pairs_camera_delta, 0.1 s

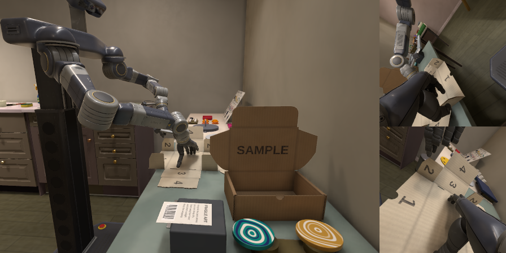R -26 161 967, 2 97 23, 28 -22 94, 96, tips 15 -36 106, 21 129 107, 4 130 108, -13 131 104, -30 124 85. L -135 39 1084, 25 95 18, 11 -21 97, 16, tips 15 -24 124, 16 -65 125, 6 -43 74, -10 -40 66, -21 -40 59. Base. Camera 357, -1 -98 -21

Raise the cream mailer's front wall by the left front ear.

R: position x=-1 y=+10 z=+1 rotation rx=-1.4 ry=-0.2 rz=+0.9 thumb thumb_x=+0 thumb_y=+3 thumb_z=+3 index index_x=+0 index_y=+1 index_z=+1 middle middle_x=-2 middle_y=-2 middle_z=+3 ring ring_x=+0 ring_y=+0 ring_z=+0 little little_x=+0 little_y=+1 little_z=-1 | L: position x=+6 y=+2 z=-1 rotation rx=-0.1 ry=-0.1 rz=+0.1 grip=-16 thumb thumb_x=+1 thumb_y=-11 thumb_z=-2 index index_x=+1 index_y=+8 index_z=-2 middle middle_x=+0 middle_y=+0 middle_z=-1 ring ring_x=+0 ring_y=+0 ring_z=+0 little little_x=+0 little_y=+0 little_z=+0 | base forward=+0 left=+0 turn_left=+0.0
